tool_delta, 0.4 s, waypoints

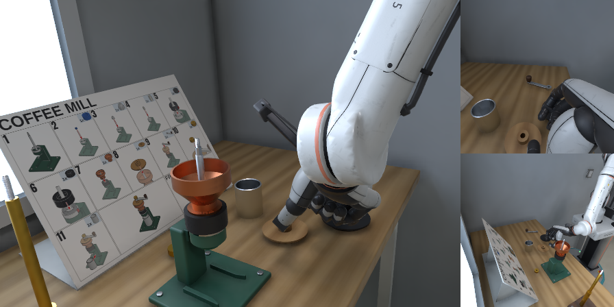R 95 337 577, -38 83 40, 72 0 69, 24, tips 23 35 155, 24 98 157, 9 62 106, -14 57 94, -30 55 85. Base. Camera 1168, -3 35 94, 100 8 0

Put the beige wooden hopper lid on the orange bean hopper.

R512499543500500500501t500500500i500500500m500500499r500500500l500500500
